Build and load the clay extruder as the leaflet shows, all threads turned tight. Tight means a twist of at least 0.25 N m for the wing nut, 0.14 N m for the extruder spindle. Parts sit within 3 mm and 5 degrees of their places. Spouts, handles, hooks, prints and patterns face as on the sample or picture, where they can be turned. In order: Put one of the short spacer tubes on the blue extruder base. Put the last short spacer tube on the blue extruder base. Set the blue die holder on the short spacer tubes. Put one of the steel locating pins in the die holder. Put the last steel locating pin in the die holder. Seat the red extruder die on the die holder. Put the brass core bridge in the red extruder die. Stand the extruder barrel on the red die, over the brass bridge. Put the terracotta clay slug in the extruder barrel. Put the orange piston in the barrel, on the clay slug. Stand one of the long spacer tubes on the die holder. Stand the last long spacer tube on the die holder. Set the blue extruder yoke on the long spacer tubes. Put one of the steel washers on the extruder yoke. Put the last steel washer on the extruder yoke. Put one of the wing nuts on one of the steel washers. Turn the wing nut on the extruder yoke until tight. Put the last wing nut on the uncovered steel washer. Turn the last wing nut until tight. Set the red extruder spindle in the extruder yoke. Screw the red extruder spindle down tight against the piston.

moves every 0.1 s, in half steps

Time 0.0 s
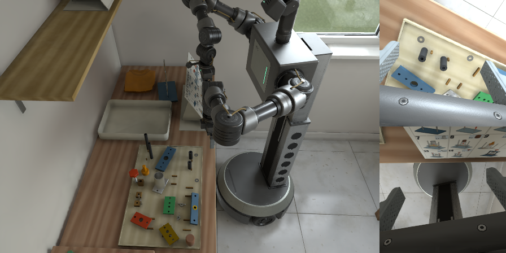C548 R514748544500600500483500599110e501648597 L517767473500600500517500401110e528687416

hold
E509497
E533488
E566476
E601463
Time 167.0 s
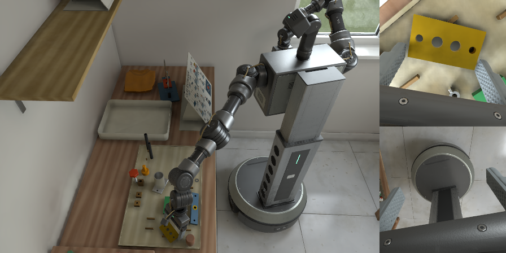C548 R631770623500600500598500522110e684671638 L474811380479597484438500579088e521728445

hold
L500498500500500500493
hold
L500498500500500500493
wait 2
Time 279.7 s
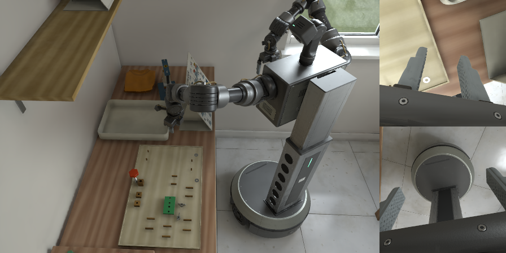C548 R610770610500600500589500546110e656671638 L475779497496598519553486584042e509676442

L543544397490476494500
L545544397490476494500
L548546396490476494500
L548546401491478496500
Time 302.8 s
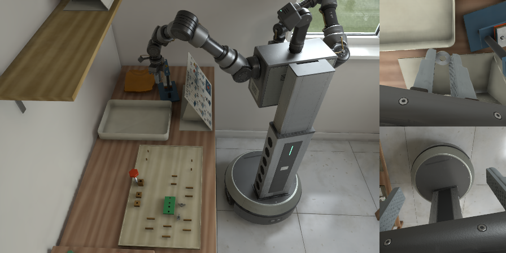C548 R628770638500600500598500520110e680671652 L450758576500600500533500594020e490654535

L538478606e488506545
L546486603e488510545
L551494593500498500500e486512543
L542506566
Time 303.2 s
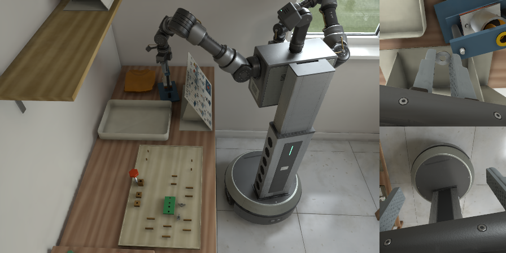C548 R628770638500600500598500520110e680671652 L459756595500600500533500595020e488656544

L528514539
L513512515
hold
hold
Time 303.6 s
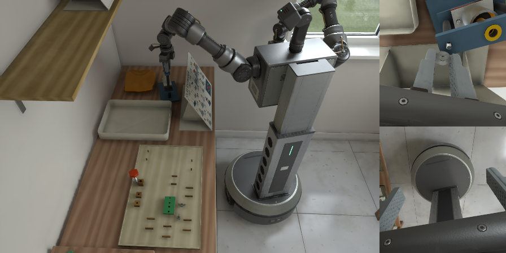C548 R628770638500600500598500520110e680671652 L462757599500600500532500595020e486657547

hold
hold
L497504506
L493508509
L491510513
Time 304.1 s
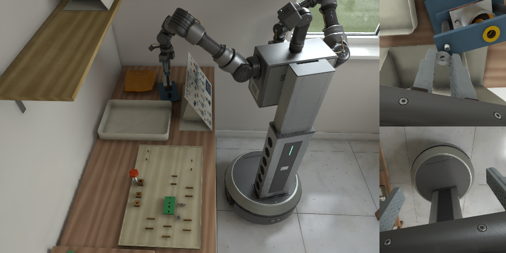C548 R628770638500600500598500520110e680671652 L461758600500600500533500595020e486658548

L491508511
L495508508
L500508502
L500510500
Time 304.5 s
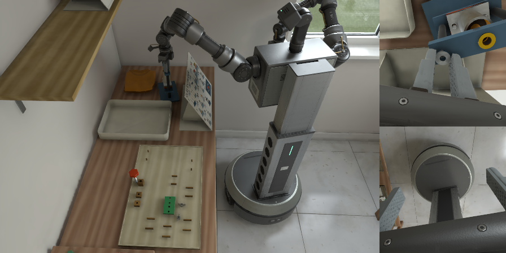C548 R628770638500600500598500520110e680671652 L460760601500600500533500595020e485659550

L500510500
L500510500
L500508500
L500506500
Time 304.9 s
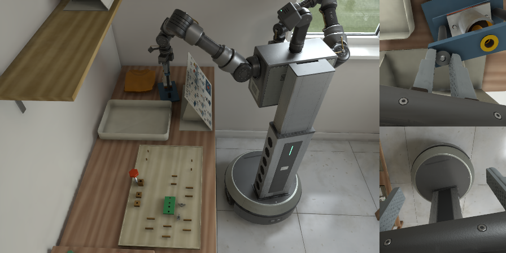C548 R628770638500600500598500520110e680671652 L460762601500600500533500595020e484660550

hold
hold
hold
L500502500
L500506500
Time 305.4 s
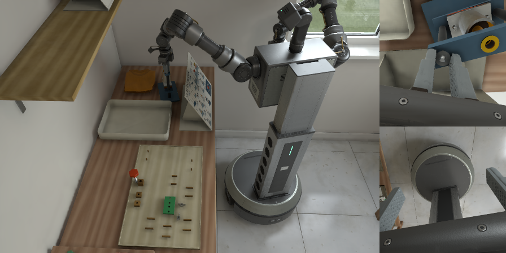C548 R628770638500600500598500520110e680671652 L460763601500600500533500595019e484660550

hold
hold
L502500500502500500497
hold
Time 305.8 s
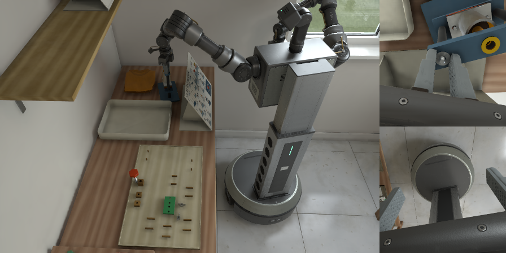C548 R628770638500600500598500520110e680671652 L460763601500600501533500595019e484661550

L502500500500500500500
L500500500
hold
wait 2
L500500500500500500510
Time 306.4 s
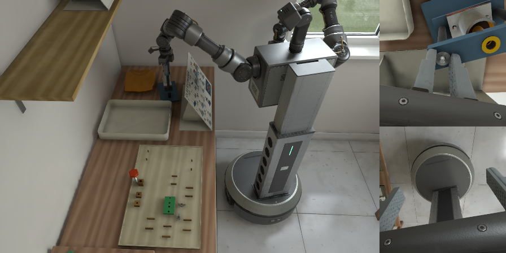C548 R628770638500600500598500520110e680671652 L460763601500600500533500595018e484661550

hold
hold
hold
hold
hold
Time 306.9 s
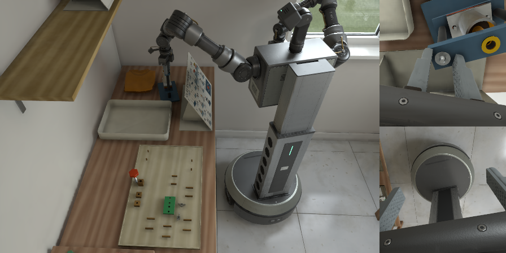C548 R628770638500600500598500520110e680671652 L460763601500600500533500595028e483661550

L500484498
L501464494
L500442478
L500432454e523472444
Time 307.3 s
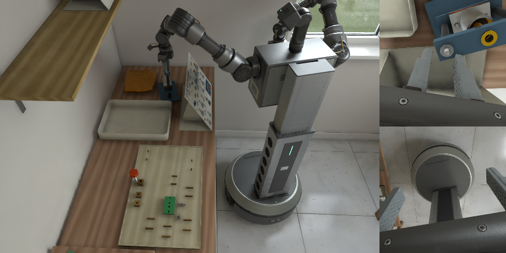C548 R628770638500600500598500520110e680671652 L460755598500600500532500595028e486658548

L501442422e516486413
L500462396
L499490381500502500500
L500504377
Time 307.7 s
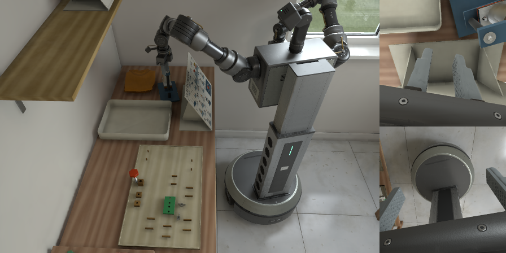C548 R628770638500600500598500520110e681671652 L460749578500600501533499594028e490656529

L501514380
L501520380e519524401
L501528382e519530407
L499532383498502500500e526526416
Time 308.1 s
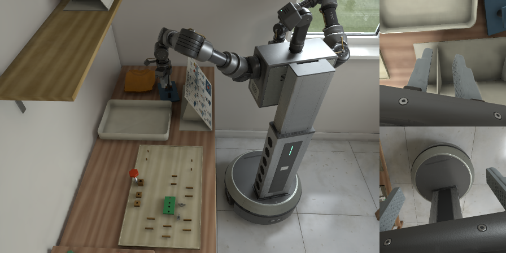C548 R628770638500600500598500520110e681671652 L460754554500600501534499594028e494660508

L499534383e533516429
L501536386
L501538386
L501538386
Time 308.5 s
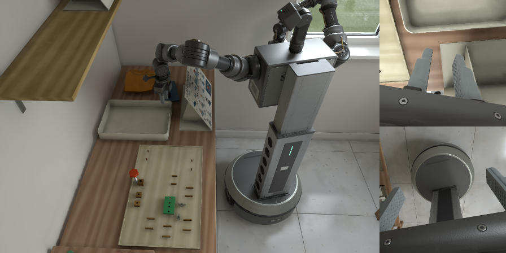C548 R628770638500600500598500520110e681671652 L460761531500600501534499594028e501663494

L499540385
L499542387500502500500
L499544387
L500544390
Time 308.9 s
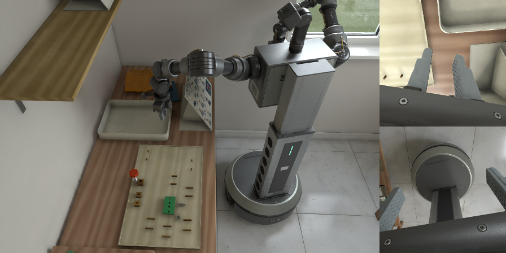C548 R628770638500600500598500520110e681671652 L460770508500600501535499594028e507668484

L501546388e519520470
L500546390
L500548390
L500550392498502500500
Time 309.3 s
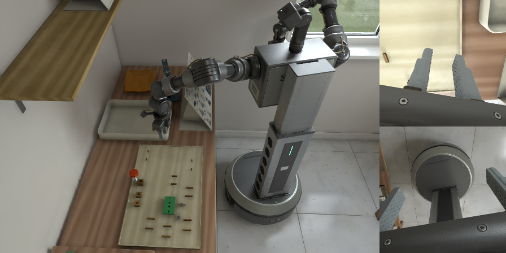C548 R628770638500600500598500520110e681671652 L460780486500600501535499594028e511673477

L500550392
L500550390
L500550392
L500552394
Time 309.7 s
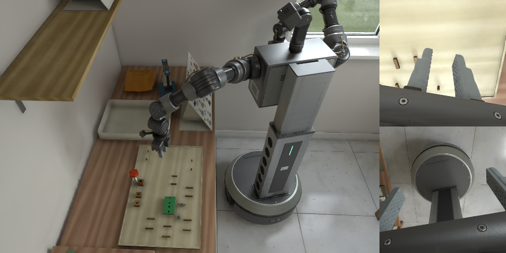C548 R628770638500600500598500520110e681671652 L460790464501600501536499593028e511681472

L500554398
L499552401500502502500
L499542424
L499530452
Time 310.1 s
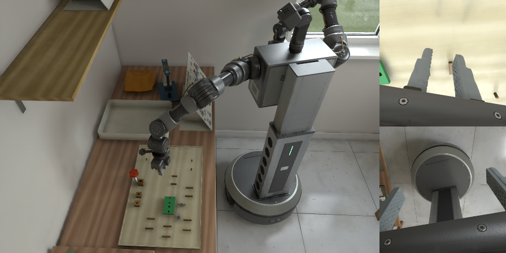C548 R628770638500600500598500520110e681671652 L460800447500600501537499593028e509692469

L500516478
hold
hold
L500498500
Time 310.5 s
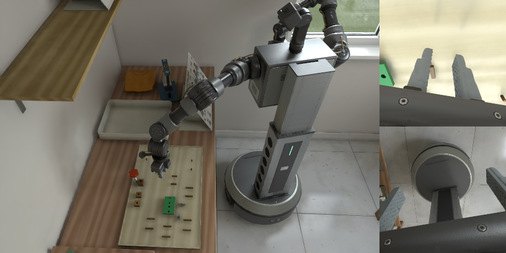C548 R628770638500600500598500520110e681671652 L460801445500600501537499593028e508695468

hold
B499500505
B496500519
L502500498 B493500537
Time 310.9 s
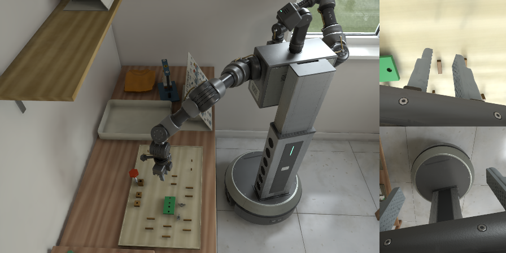C548 R624770637500600500597500524110e678671653 L464801438500600500533500594028e510694465

R498498496 L503500492 B491500550
B490500552
B491500545
B495500528
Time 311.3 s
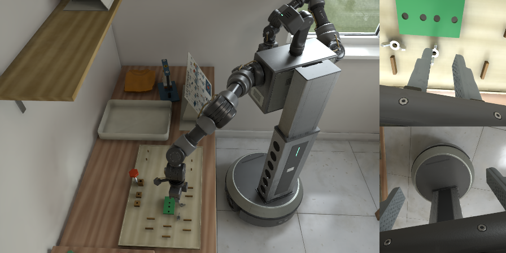C548 R612770631500600500593500537110e662671655 L481801411500600501520499598028e524694445

L498498506
R502502507 L497496510498500499500
L498498506
hold
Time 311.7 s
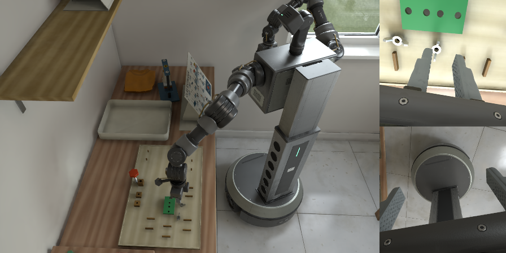C548 R611770632500600500593500537110e661671655 L481801412500600500519500598028e525694443

L501502496
hold
hold
hold
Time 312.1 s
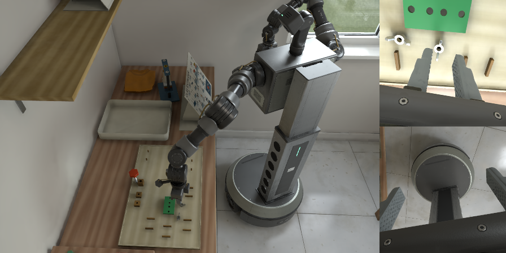C548 R611770632500600500593500538110e660671655 L482801411500600500519500598028e525694443

L502508499500498500497
L508520494500496500500
L510534493500494500500
L509540492
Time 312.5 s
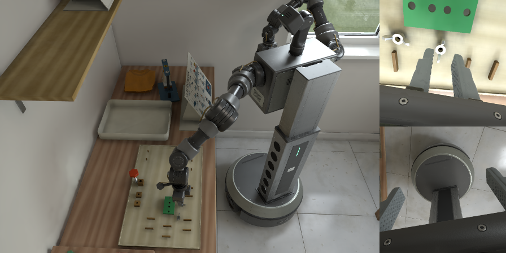C548 R611770632500600500593500538110e660671656 L483805410500600500516500599025e525697442

L506542495498496499500
L502540499
L500530500
L500520500
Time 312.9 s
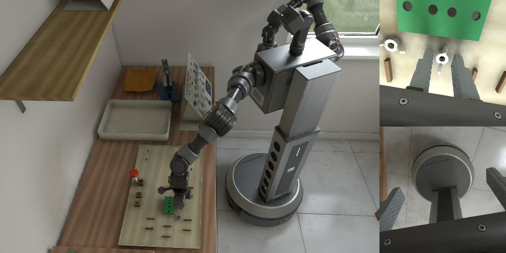C548 R611770632500600500593500538110e660671656 L483813409500600500515500599025e524703441

hold
hold
hold
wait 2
L500500500500500500494
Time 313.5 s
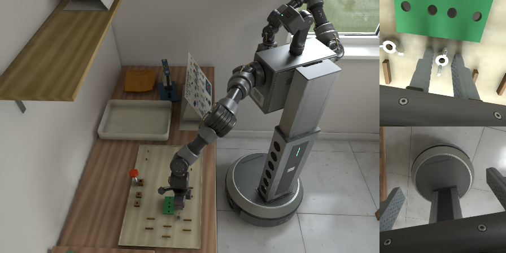C548 R611770632500600500593500538110e660671656 L484813410500600499515500599025e524704441

hold
L500500500500500500494
L500500500500500500494
L500500500500500500494
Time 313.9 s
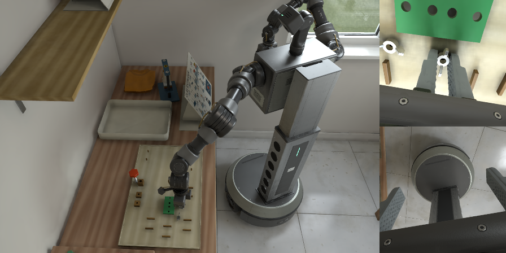C548 R611770632500600500593500538110e660671656 L483813410500600500515500599015e524704441

hold
hold
L500500500500500500495
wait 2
L501484502
L500468508
L499448527500498500500
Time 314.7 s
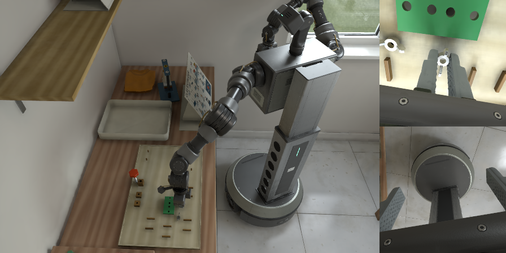C548 R611770632500600500593500538110e660671656 L483811410500600499515501599015e525701441

L498438551502496501500
L495432576502494501500
L492436591500492500500
L491442602500490500500e516444515
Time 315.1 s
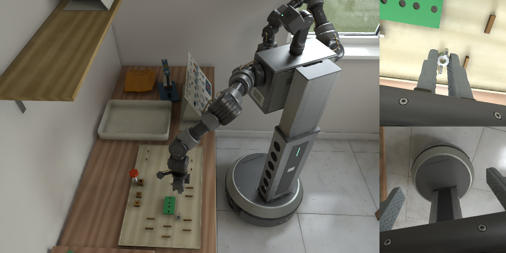C548 R611770632500600500593500538110e660671656 L482798424500600499511501599015e528688444

L490448605502490501500e513454514
L490452607502490499500e506458516
L491456610502490499500e496460522
L491460610500490500500
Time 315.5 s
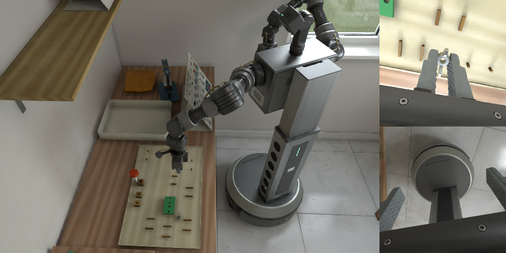C548 R611770632500600500593500538110e660671656 L480788445500600499504501600015e530679447

L491460612500490500500
L489462611502490501500
L491464612502488499500
L491466612502490499500
